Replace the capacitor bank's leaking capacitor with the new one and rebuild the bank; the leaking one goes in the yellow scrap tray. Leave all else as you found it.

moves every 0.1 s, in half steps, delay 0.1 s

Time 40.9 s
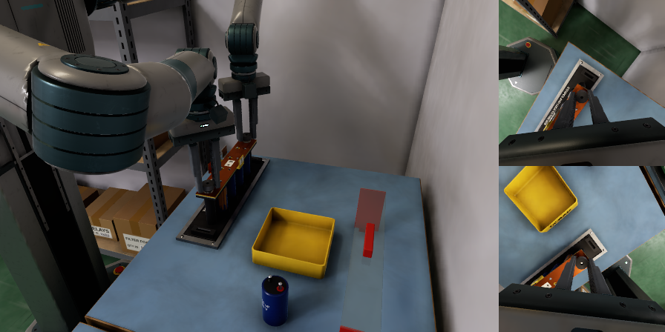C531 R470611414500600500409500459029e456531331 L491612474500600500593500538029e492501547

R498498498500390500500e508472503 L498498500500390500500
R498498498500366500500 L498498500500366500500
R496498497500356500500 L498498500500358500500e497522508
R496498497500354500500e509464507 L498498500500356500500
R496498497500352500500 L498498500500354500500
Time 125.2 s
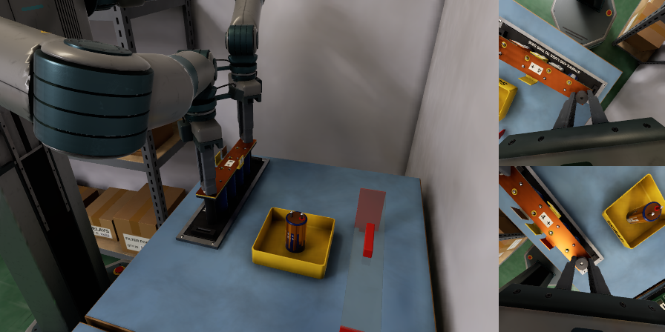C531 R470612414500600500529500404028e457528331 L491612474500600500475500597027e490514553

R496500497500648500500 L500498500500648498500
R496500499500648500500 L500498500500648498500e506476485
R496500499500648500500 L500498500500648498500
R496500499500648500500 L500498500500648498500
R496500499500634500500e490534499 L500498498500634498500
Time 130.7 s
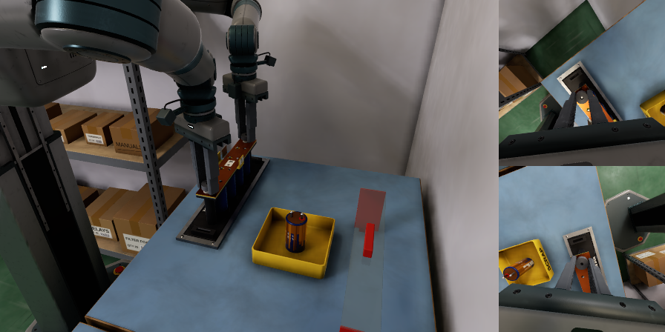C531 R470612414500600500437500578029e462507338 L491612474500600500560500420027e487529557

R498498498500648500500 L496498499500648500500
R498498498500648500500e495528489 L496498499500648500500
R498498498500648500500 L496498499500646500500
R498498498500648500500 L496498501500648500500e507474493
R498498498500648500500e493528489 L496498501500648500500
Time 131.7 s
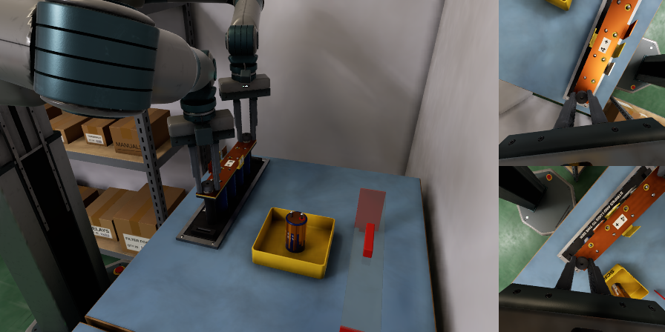C531 R470612414500600500599500515029e460519334 L491612474500600500401500489027e489520555

R496498497500648500500 L498498502500648498500
R496498497500648500500 L500498502500648498500e505478491
R496498497500648500500 L500498502500648498500
R496498497500648500500e491532493 L500498502500648498500
R498500500500648500500 L500498502500650498500
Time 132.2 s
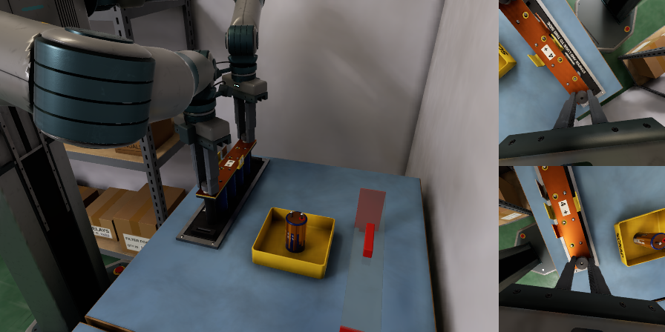C531 R470612414500600500554500416028e457528331 L491612474500600500449500586027e490515554

R500500500500648500500e494522497 L500498502500650498500e506474489
R500500500500650500500 L500498502500652500500
R500500498500652500500 L500498500500652500500
R500500498500652500500 L500498500500654500500
R500500498500654500500 L498498500500654498500e506474485
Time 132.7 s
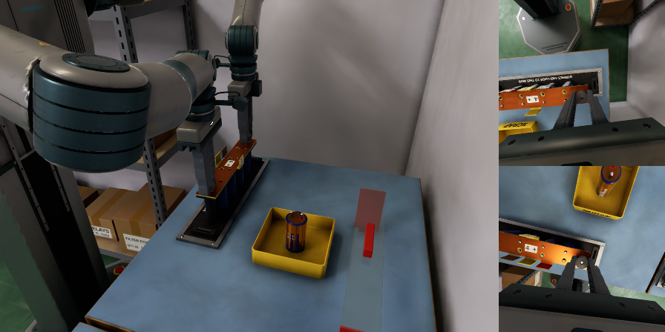C531 R470612414500600500456500410027e456534331 L491612474500600500548500588029e491511552

R498500498500654500500 L498498502500654498500
R496500499500632500500 L498498502500630498500
R496500499500588500500 L498498502500586500500
hold
hold
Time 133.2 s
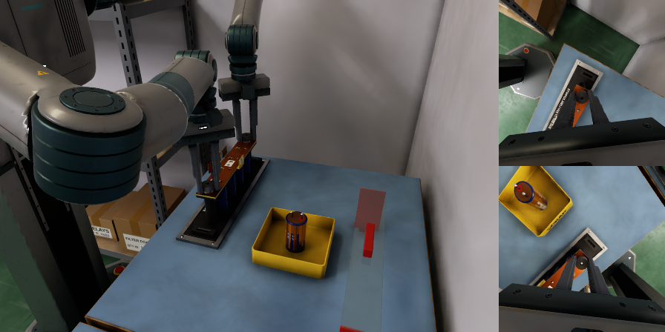C531 R470612414500600501403500476028e454540330 L491612474500600500598500521029e491507551

hold
L498498498
R498500498500506500517 L498498498500504500515
hold
hold
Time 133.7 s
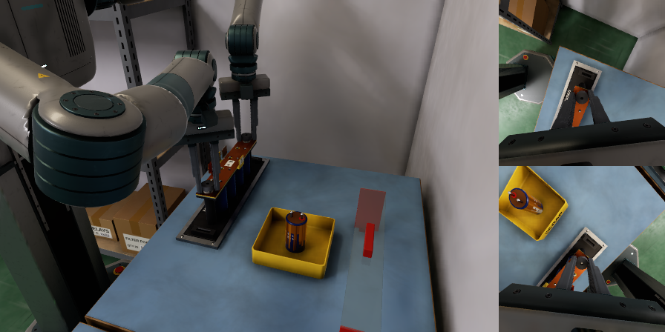C531 R470612414500600500402500479043e453540330 L491612474500600500599500517044e491507550

hold
R496494499
R496476501 L498490500500496498500
R500450500500498500500 L498480500500490498500
R514424490500484500500 L498468500500484500500
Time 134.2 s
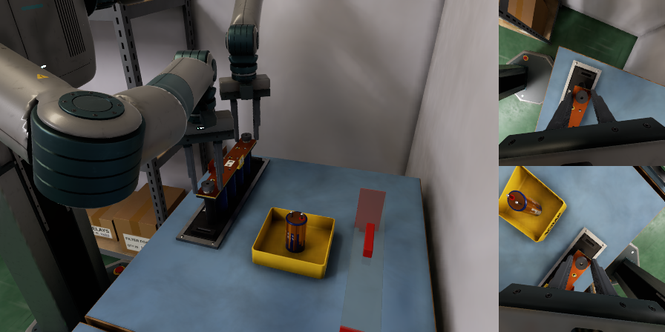C531 R470612414500600500402500481044e453540330 L491612474500600500599500516044e491507550

R532412476500466500506 L496458501500480500500
R556430459500440500500 L497452508500474500500
R578458446500420500500 L496450518502470500526
R594482436500406500500e489460474 L496456530500468500500
R602492431500400498500 L494468542500468500500
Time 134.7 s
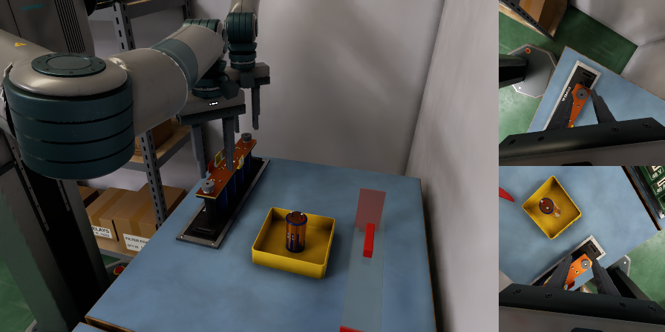C531 R478598408500600500411500454050e454529327 L491604475500600500595500531055e490502553

R605496429500396498500 L495478554500470500500
R605496429500394498500 L492486559500472500500
R603496429498392498500 L492488561500474500500e462496553
R603496429500392498500 L491490563502474500500
R605496429500394498500 L492490561502474500500
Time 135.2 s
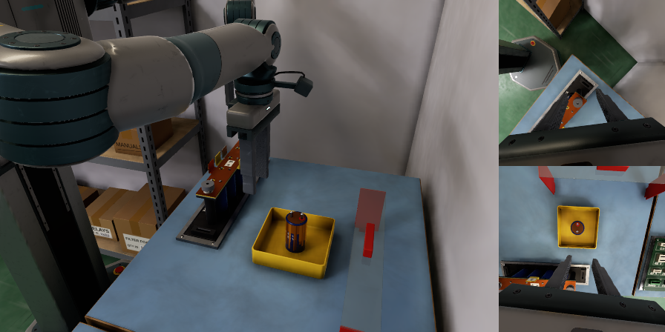C531 R501597392499600500472500404050e452523323 L490599487501600499585500552070e481500567

R603496429500394498500 L492492561502474500500
R602496431501396496500 L492492557500474500500
R600496431499396496500 L495492554500478500500
R598496433498398498500 L494492548500480500500
R598496435498398498500 L495494540500484500500
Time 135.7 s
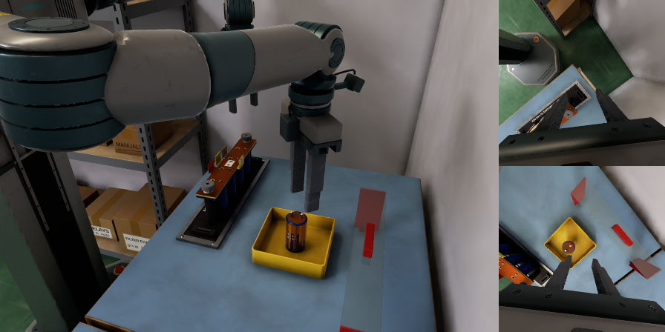C531 R523597378499600501545501410050e455521327 L490598499500600500575500566070e472502579

R596498434500402498500 L494494531500486500500
R591498438500406498500 L495496524500490500500
R576508446500420498500 L496496516502492500500
R556518461498438498500 L496496512502494500500
R534520476498462498500
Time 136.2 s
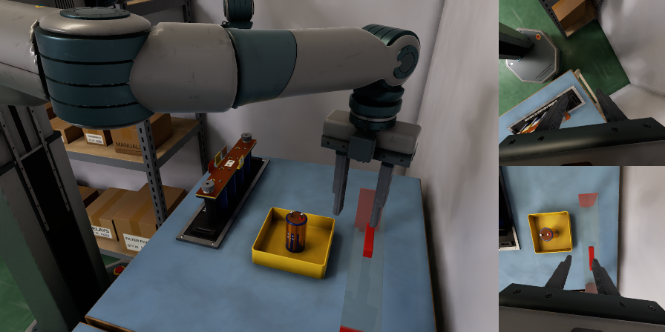C531 R540597366499600501588501452050e461521336 L489597505500600500569500572070e467502583

R514516490 L497496504500498500500
R503508496
hold
hold
hold
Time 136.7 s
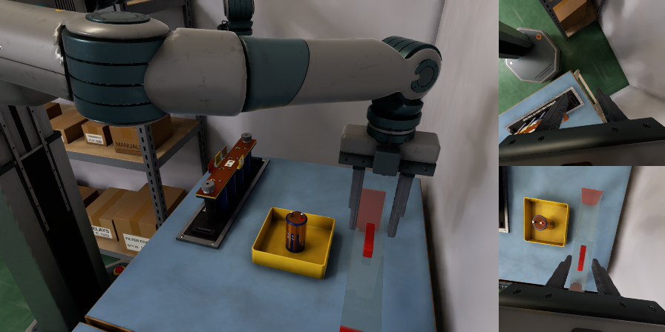C531 R545600363500600500594500467050e463523340 L489597506500600500568500574070e467502584

R498514500
R496528499
R496538499
R496536497
R496526497500498498500 L496498497
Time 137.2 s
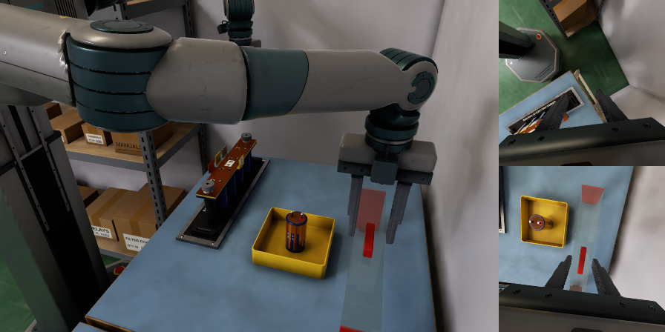C531 R545604363500600500594500467050e463525340 L489597506500600500568500574070e467502584

R496516497
hold
hold
hold
R498498500500500500460
R496498499500500500460
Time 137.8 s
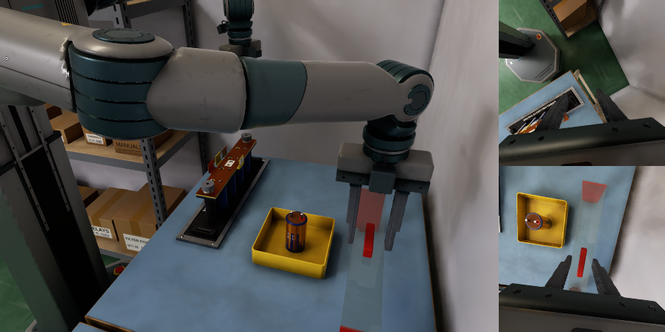C531 R545607363500600500595500468050e462527341 L489597506500600500568500574070e467502584

R496498499500500500460
R496498499500500500483
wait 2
R496484499
R496458499
R498422498
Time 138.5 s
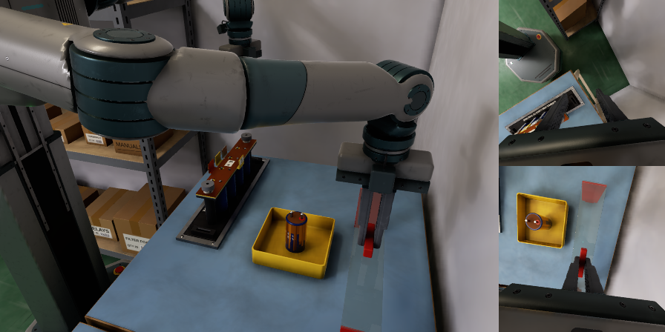C531 R545607363500600500595500468013e463527341 L489597506500600500568500574070e467502584

R496390497
R494368501
R489356507
R474366525
R455388550
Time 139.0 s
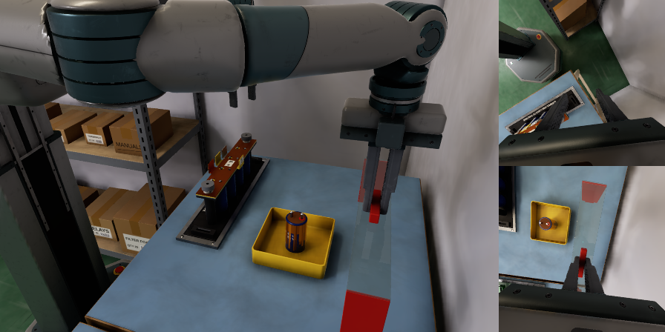C531 R544586364500600500595500468013e462516338 L489597506500600500568500574070e467502584

R433420576
R418452596
R409478605
R406494610
R404498610e500496502
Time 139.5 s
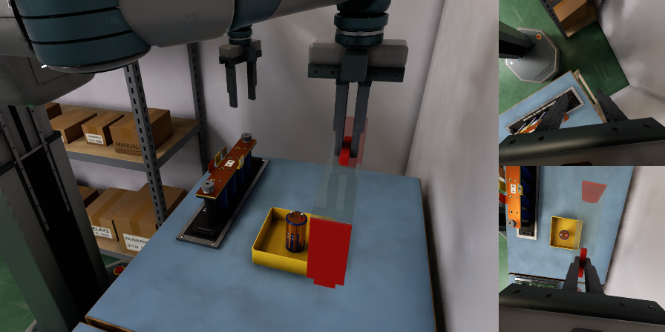C531 R532571379501600499595499468013e459507333 L489597506500600500568500574070e467502584

R404500612 Le505496495
R404500612502502502500
R404500614
R404500614
R404498614502500500500
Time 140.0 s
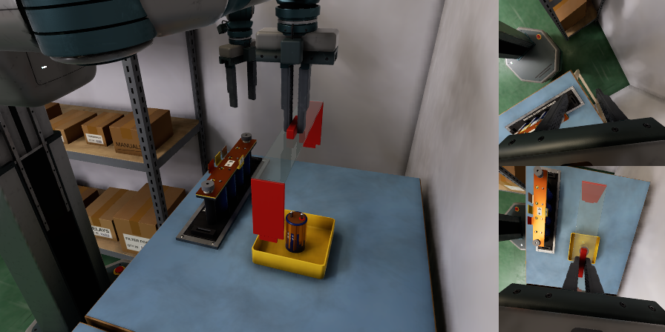C531 R512571405501600499594499467013e461506337 L489597506500600500568500574070e467502584

R404498612
R404498610
R404500610
R406500610
R411518603
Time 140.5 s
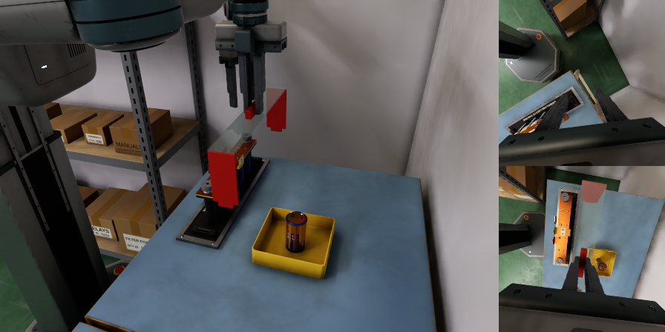C531 R493571428501600500594499467013e467505349 L489597506500600500568500574070e467502583

R421546590
R440582567
R464612540
R484618516
R494606503e501566510
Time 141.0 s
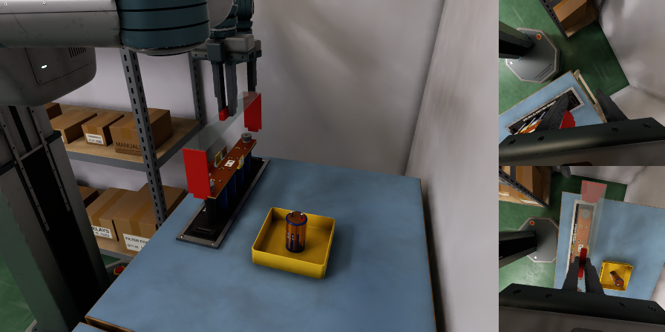C531 R481585444500600500594500467013e471516360 L489597506500600500568500574070e467502583

R496578497e499544506
R496548499e498528500
R496522499
hold
hold
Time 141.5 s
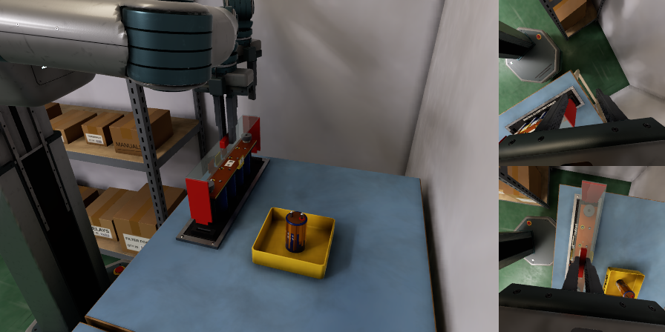C531 R480598444500600500594500467013e471522360 L489597506500600500568500574070e467502583

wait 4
R498496498
hold
R498496498
hold
hold
R496506497
R498516498
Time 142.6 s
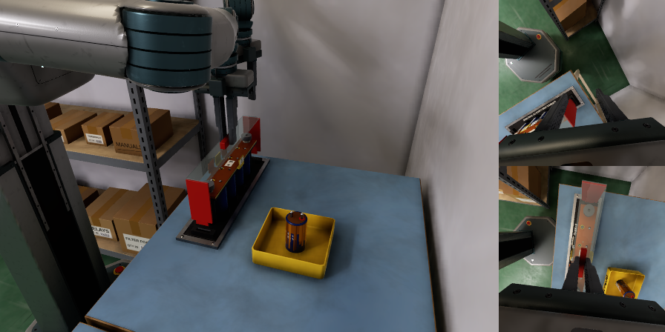C531 R481599444500600500594500467013e471522360 L489597506500600500568500574070e467502583

R498524498
R498526498
R496526497
R496528497
R496528497
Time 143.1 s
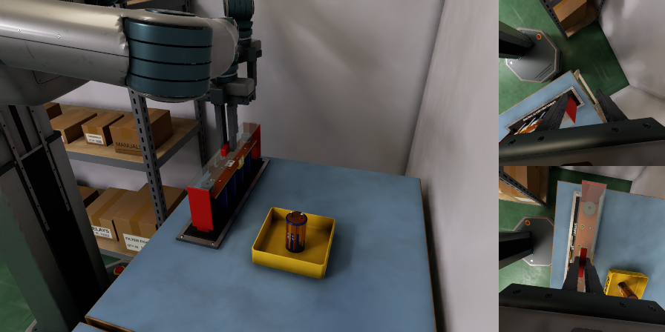C531 R481604444500600500594500467013e470526360 L489597506500600500568500574070e467502583

R498528500
R498528498
R498530498
hold
R498528498
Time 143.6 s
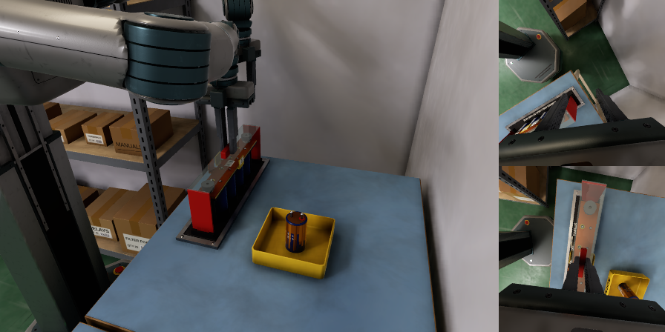C531 R481605444500600500594500467013e470526361 L489597506500600500568500574070e467502583

R498518498
R498508498
R498500498
R498492498
R498490498
R498488498
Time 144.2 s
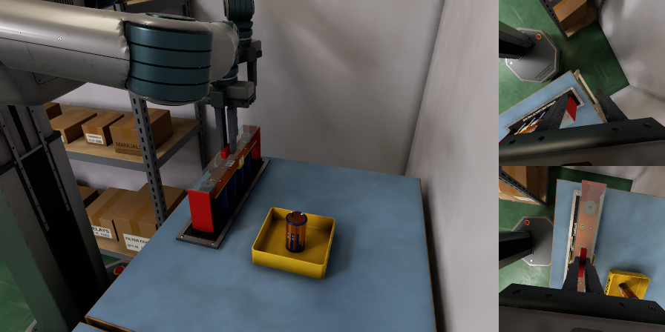C531 R481605444500600500594500467013e470526361 L489597506500600500568500574070e467502583

hold
hold
R498490498
R498494498502500500537
hold
R496498497
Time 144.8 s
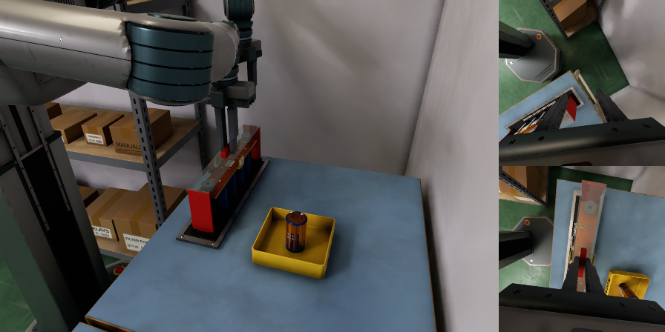C531 R481604444500600500594500467043e470526360 L489597506500600500568500574070e467501583

R496502497500500500500
R496498499
R498474500
R495446495
R481422477
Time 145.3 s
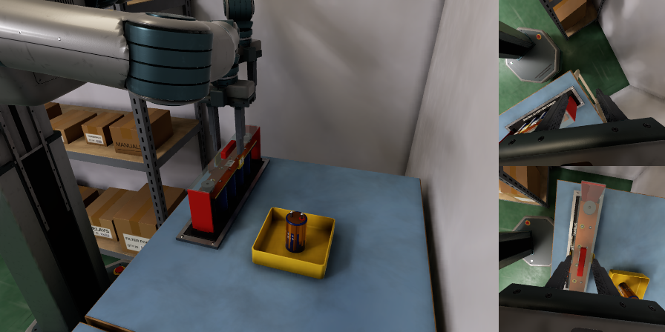C531 R481603444500600500594500467050e470524360 L489597506500600500568500574070e467502583

R464412453500500500520
R442428423500500500500
R427452401
R416472388e456478391
R413480385e449482388 Le503500496
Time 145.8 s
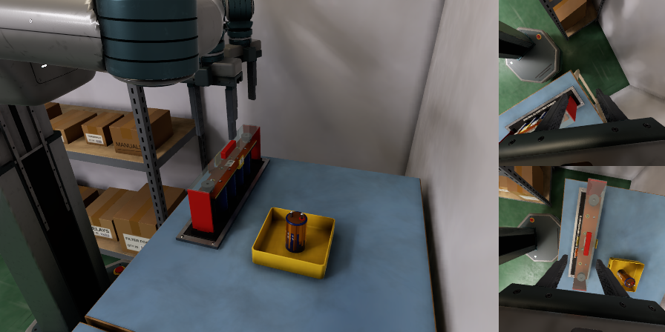C531 R471589432501600500594499467070e465516344 L489597506500600500568500574070e467502583

R411482385e442484389
R412484387e436488390
R423484401
R436488419
R457492446
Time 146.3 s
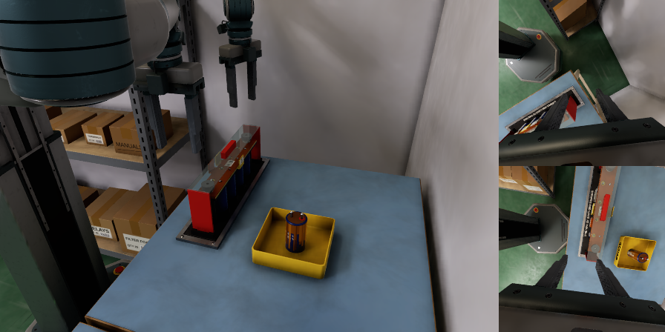C531 R454585409501600501594499467070e453513323 L489597506500600500568500574070e467502583

R476496468
hold
hold
hold
hold
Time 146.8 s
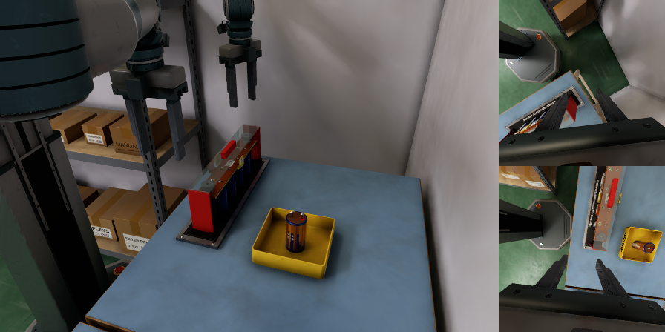C531 R451584404500600500594500467070e450513320 L489597506500600500568500574070e467502583

hold
hold
hold
hold
R496500499
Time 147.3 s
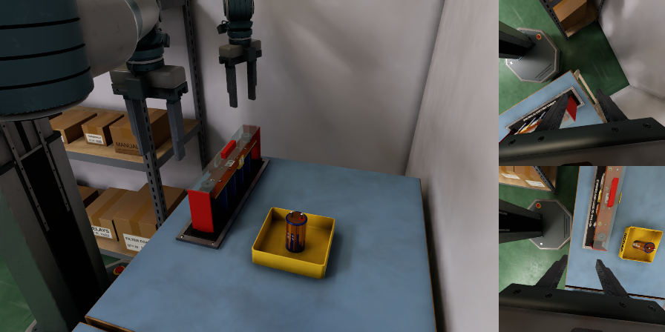C531 R451584404500600500594500467070e450512320 L489597506500600500568500574070e467502583

hold
hold
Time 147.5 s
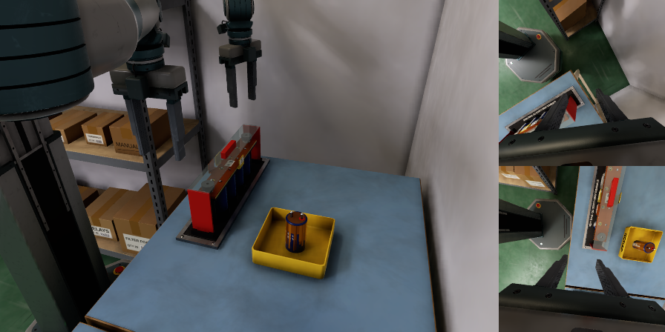C531 R450584404500600500594500467070e450513320 L489597506500600500568500574070e467502583

hold
hold
hold
hold
hold
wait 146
done
